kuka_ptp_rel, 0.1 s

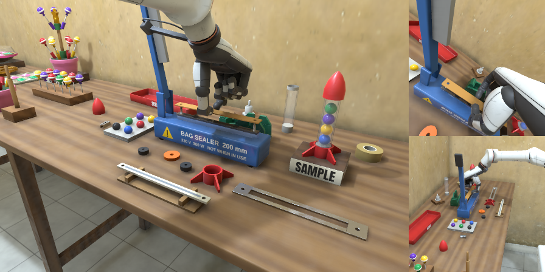R joints 34 16 85 9 57 -58, 648 -296 98, 0 -1 -100, 100 -5 0, 8, tips 24 44 155, 26 84 157, 9 62 97, -14 58 86, -30 54 78. Torso joints 262. Base. Camera 59 -600 344, 79 45 -42, 49 -87 0

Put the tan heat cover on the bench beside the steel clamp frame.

PTP_REL {A1 0.19, A2 -0.16, A3 -1.03, A4 -0.72, A5 1.38, A6 0.00}
GRIP(0.0)
